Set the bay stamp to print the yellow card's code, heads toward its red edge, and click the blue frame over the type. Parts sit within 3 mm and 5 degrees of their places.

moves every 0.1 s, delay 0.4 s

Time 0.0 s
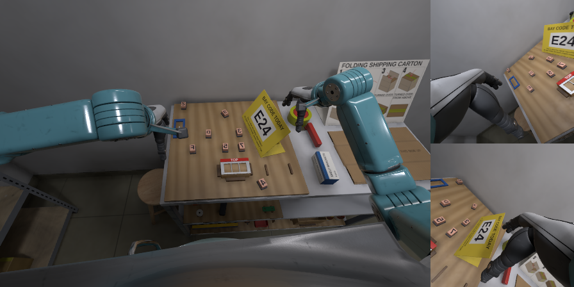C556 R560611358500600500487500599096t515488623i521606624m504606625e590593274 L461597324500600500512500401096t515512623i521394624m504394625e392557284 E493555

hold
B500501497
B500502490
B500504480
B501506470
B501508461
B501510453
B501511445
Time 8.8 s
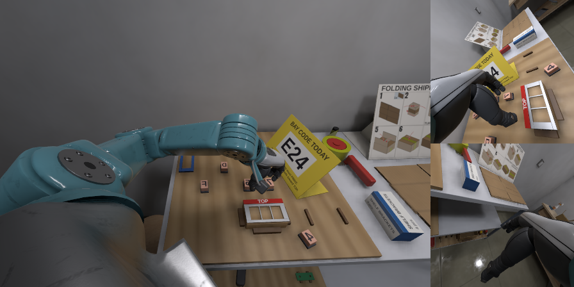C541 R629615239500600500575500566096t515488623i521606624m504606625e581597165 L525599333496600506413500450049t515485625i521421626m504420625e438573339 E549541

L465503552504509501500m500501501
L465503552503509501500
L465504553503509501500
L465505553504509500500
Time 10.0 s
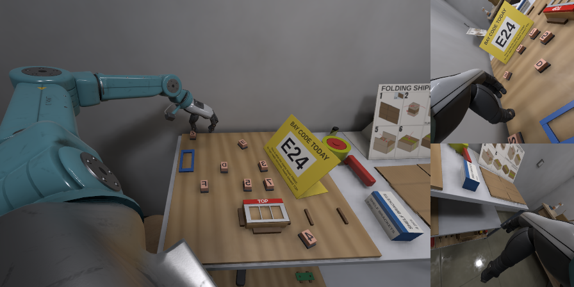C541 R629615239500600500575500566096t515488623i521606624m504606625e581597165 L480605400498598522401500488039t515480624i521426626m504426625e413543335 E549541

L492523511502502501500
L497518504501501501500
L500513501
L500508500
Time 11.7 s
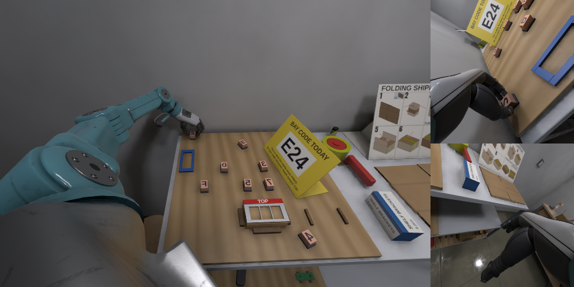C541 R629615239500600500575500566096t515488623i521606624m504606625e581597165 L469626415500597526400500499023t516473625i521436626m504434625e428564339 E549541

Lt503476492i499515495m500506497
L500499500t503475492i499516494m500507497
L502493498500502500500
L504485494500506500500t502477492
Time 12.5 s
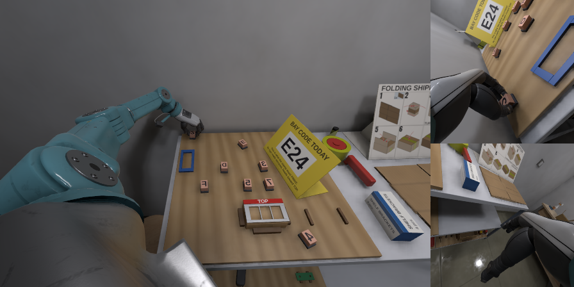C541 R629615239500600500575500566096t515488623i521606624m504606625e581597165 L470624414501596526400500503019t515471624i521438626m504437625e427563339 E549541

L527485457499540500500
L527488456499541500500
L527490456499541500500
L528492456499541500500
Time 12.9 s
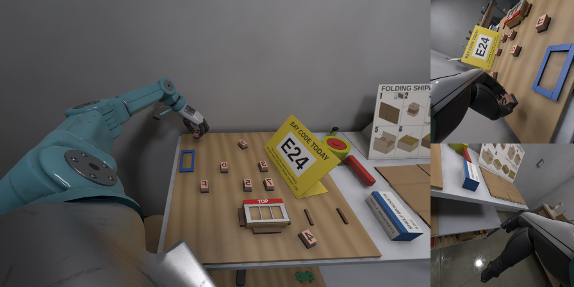C541 R629616239500600500575500566096t515488623i521606624m504606625e581597165 L478615401511596524410499544018t515471624i521438626m504437625e425559339 E549541

L528494457499541500500
L529495457499541500500
L529495457500541500500e530507506
L529495457500540500500e529499507
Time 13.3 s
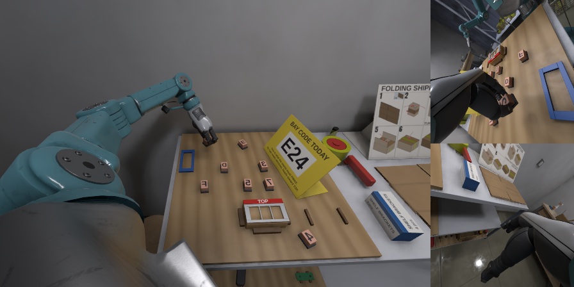C541 R629616239500600500575500566096t515488623i521606624m504606625e581597165 L490610382522597513450500587018t515471624i521438626m504437625e431561341 E549541

L529497458499540500500e530492507
L529498458499540500500e534488508
L529498457499540500500e536488506
L529499457499540500500e541484505
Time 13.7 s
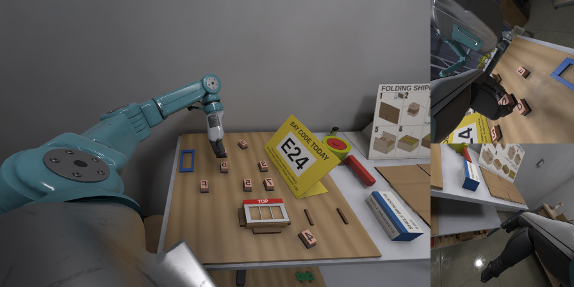C541 R629616239500600500575500566096t515488623i521606624m504606625e581597165 L503608363526597499508499600018t515471624i521438626m504437625e443564344 E549541

L529500457500540500500e544482502
L529500457500540500500e548481499
L529501456499540500500e551480494
L528503458500539500500e552477490
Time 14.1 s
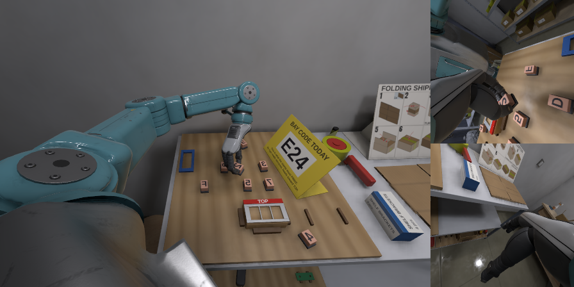C541 R629616239500600500575500566096t515488623i521606624m504606625e581597165 L515607345520597484562500578018t515471624i521438626m504437625e459558347 E549541

L525504463500534500500e547485486
L519507470500527500500e539493485
L511512483500515500500e523496490
L504515494500505500500e510500495
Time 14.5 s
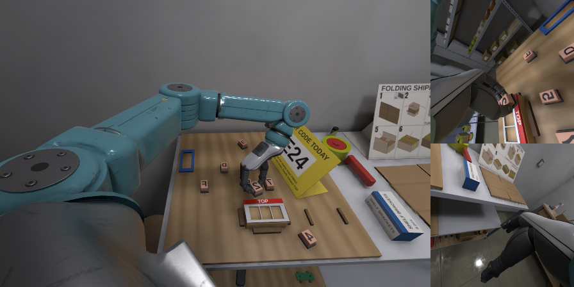C541 R629616239500600500575500566096t515488623i521606624m504606625e581597165 L527608326508597475595500530018t515471624i521438626m504437625e480549345 E549541

L500513500
L500509500
hold
L500501500
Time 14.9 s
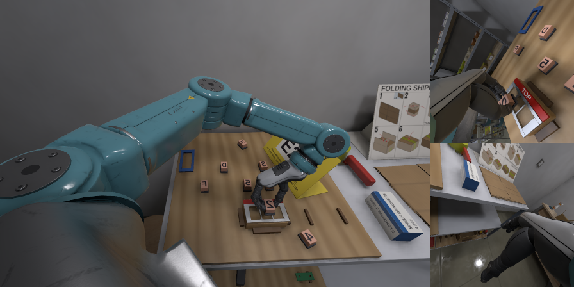C541 R629616239500600500575500566096t515488623i521606624m504606625e581597165 L532612318501597474600501505018t515471624i521438626m504437625e491547340 E549541

hold
hold
L500501501
L499501502501499500500
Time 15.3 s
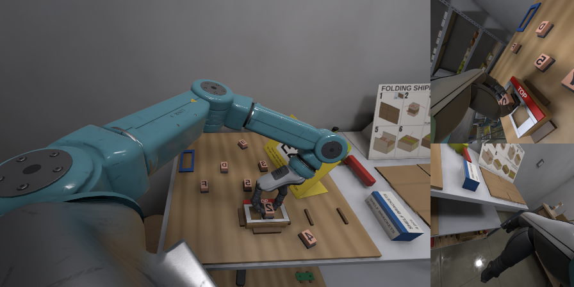C541 R629615239500600500575500566096t515488623i521606624m504606625e581597165 L532615318501597474600500505018t515471624i521438626m504437625e491549340 E549541

L499503502501498500500
L499504501
L500505500
L500506500
L500506500
L500506500
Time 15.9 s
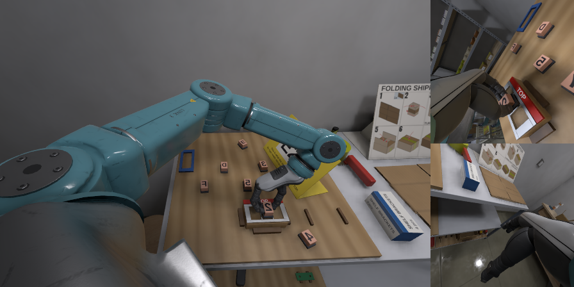C541 R629615239500600500575500566096t515488623i521606624m504606625e581597165 L532616319501597475600500507018t515471624i521438626m504437625e491549340 E549541

L500504500
hold
hold
L500502500t501488497i500508498m500503499
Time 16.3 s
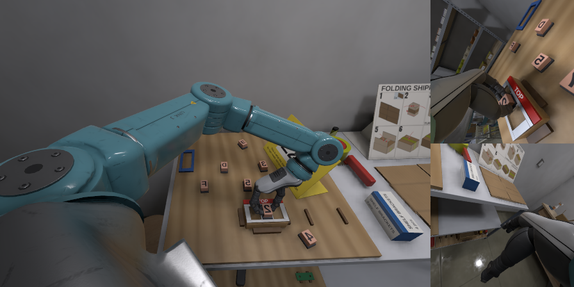C541 R629615239500600500575500566096t515488623i521606624m504606625e581597165 L532618319501597475600501507018t515471624i521438625m504437625e491550340 E549541

L500501500t501500500i500500501m500500501
L500500501t500501500i500499500m500499500
Lt500501500i500498500m500498500
Lt500501499i500498499m500498499
L500499500t500502500i500497500m500497500
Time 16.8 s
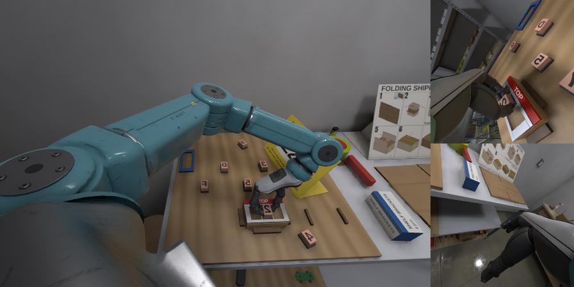C541 R629616239500600500575500566096t515488623i521606624m504606625e581597165 L532618319501597475600501507021t515473625i521437626m504436626e491550340 E549541

L500498500t500507500i500491500m500492500
L500497500t500510500i500487500m500488500
L500492500500499500500
L499487502500495500500
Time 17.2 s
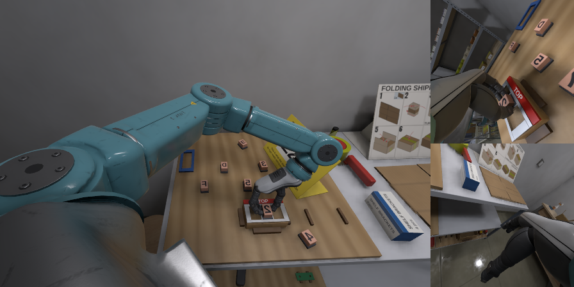C541 R629615239500600500575500566096t515488623i521606624m504606625e581597165 L532618319501597475600500507025t515474624i521435625m504434625e491550340 E549541

L498488509501483500500
L497492517501471500500e480495510
L497496522501462501500e475497510
L497497523501457501500e472499511
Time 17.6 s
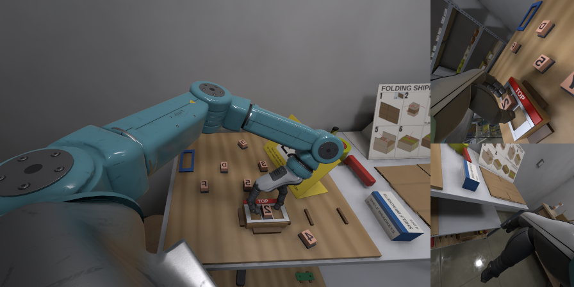C541 R629615239500600500575500566096t515488623i521606624m504606625e581597165 L532615319502597475600500510046t515484624i521422625m504422625e490549341 E549541

L497498524502455501500e468500510
L497498524502455502500e467500509
L498498524501455502500e465499507
L498499524500455502500e465499506
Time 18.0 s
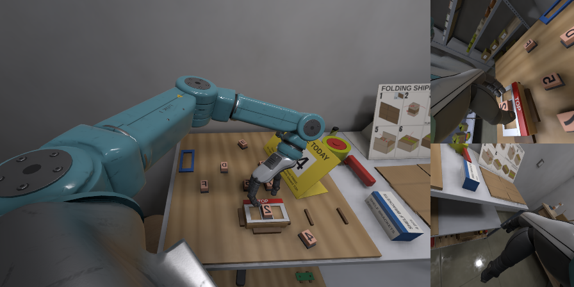C541 R630616239500600500575500566096t515488623i521606624m504606625e581597165 L531612328513597481582500557047t515484624i521422625m504422625e480548345 E549541

L498499524500455502500e465498505
L498499524500455502500e465497503
L498499524500455502500e465497501
L498499524500455502500e467496500
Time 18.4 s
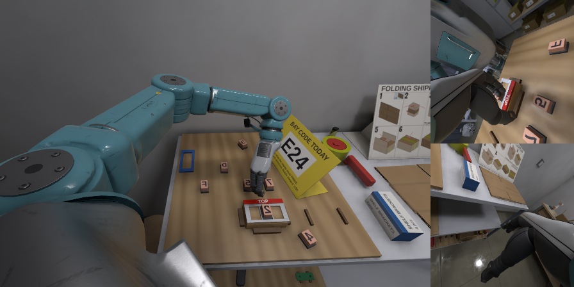C541 R629616239500600500575500566096t515488623i521606624m504606625e581597165 L530612338519598494529501596047t515484624i521422625m504422625e466548348 E549541

L499500524499455502500e470496499
L500500524499455502500e473495498
L499500524498455502500e476494497
L499500524498455501500
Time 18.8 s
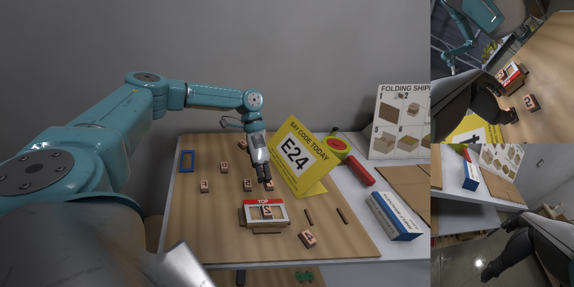C541 R630616239500600500575500566096t515488623i521606624m504606625e581597165 L529611349515599505464500593047t515484624i521422625m504422625e452546349 E549541

L499500525498455500500
L499500525498455500500
L499500524498456500500
L499500523497457500500
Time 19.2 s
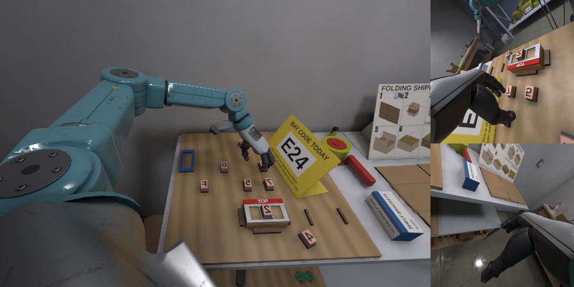C541 R630615239500600500575500566096t515488623i521606624m504606625e581597165 L528611360507599511414500551047t515484624i521422625m504422625e441544348 E549541

L499501524497457500500
L499501525498456500500
L499502526498455499500
L499501526498454499500
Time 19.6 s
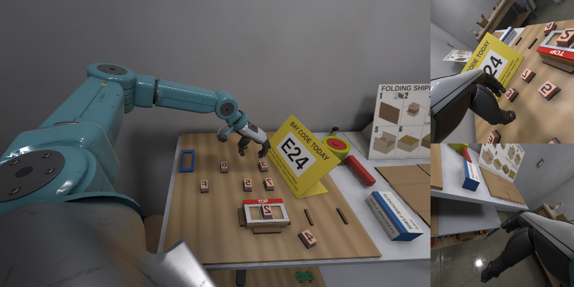C541 R629616239500600500575500566096t515488623i521606624m504606625e581597165 L527612370500600509401501490047t515484624i521422625m504422625e438541347 E549541

L499501527499453499500
L498502527499453499500
L498503526500454498500
L498503526500454498500e536504502
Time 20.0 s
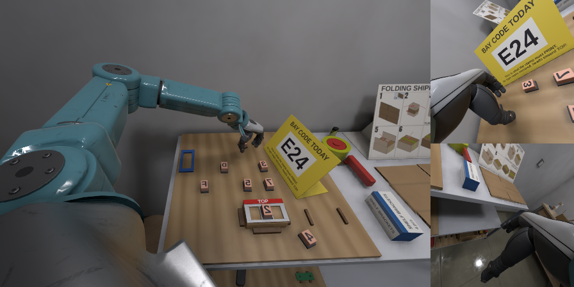C541 R629616239500600500575500566096t515488623i521606624m504606625e581597165 L527612380496600504427500432047t515484624i521422625m504422625e442543348 E549541

L498504525500454498500e539504500
L498504525500455498500e541506497
L498506521500460499500e540508494
L498508517500467499500
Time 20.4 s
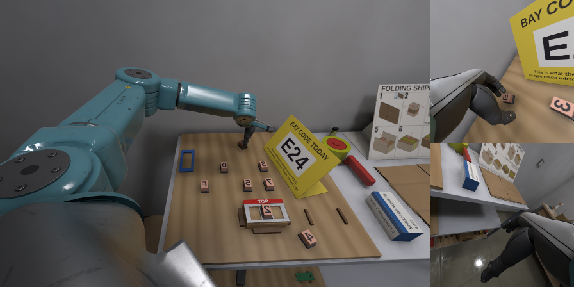C541 R629615239500600500575500566096t515488623i521606624m504606625e581597165 L526613393498600500493500400047t515484624i521422625m504422625e454545349 E549541

L499512511501479500500
L500515504
L500513501
L500510500500500500500
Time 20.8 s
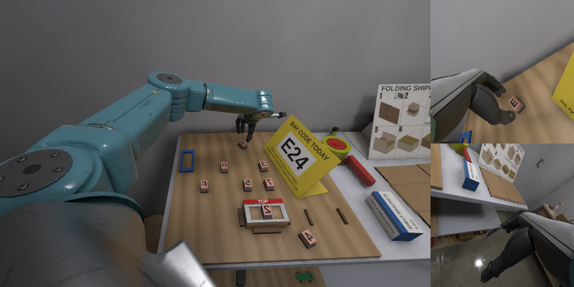C541 R629616239500600500575500566096t515488623i521606624m504606625e581597165 L525616401500600499545499411047t515484624i521422625m504422625e471548347 E549541

L500505500
hold
hold
L500504499t500498500i500502500m500501500
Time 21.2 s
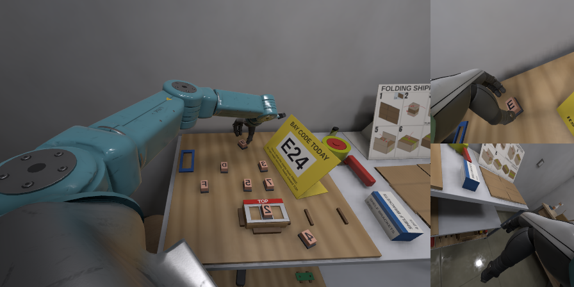C541 R630616239500600500575500566096t515488623i521606624m504606625e581597165 L525621402500600500548500412047t515484624i521422625m504422625e475552346 E549541

L501508499t500495500i500505500m500504500
L501511499
L501511500t500496500i500505500m500504500
L500510500t500496500i500505500m500504500
L500507500i500505500m500504500
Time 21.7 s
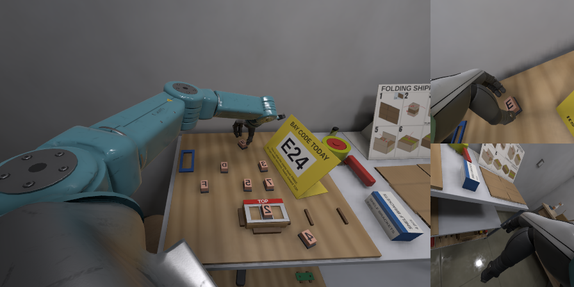C541 R629616239500600500575500566096t515488623i521606624m504606625e581597165 L525623401500600500548500412044t515482624i521424625m504423625e476553345 E549541

L500504500t500497500i500505500m500504500
Lt500501500i500501500m500504500
Lm500504500
Lt501496499i500504499m501500500
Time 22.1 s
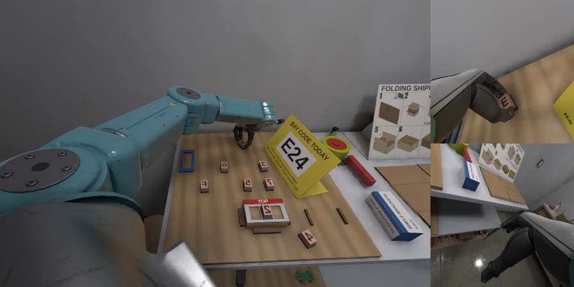C541 R629616239500600500575500566096t515488623i521606624m504606625e581597165 L525626401500600500548500412034t515478624i521430625m504428625e477555345 E549541

Lt501485497i500510498m500502499
L500499499t502477494i500514496m500505498
L500493498500502500500t502476494i500515496m500506498
L501485496500506500500i499516495m500507498
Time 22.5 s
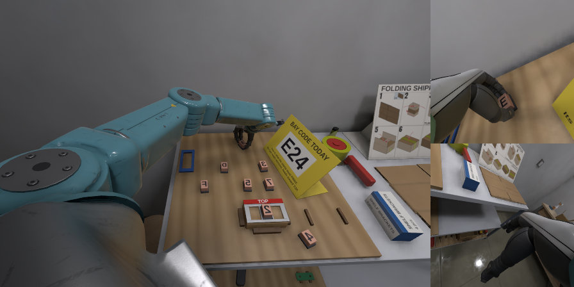C541 R629616239500600500575500566096t515488623i521606624m504606625e581597165 L525627401500600500548500412032t515479624i521431626m504432625e477555345 E549541

L502479488500516500500
L503477479500526500500e464480510
L504479472500535500500
L505482467500540500500
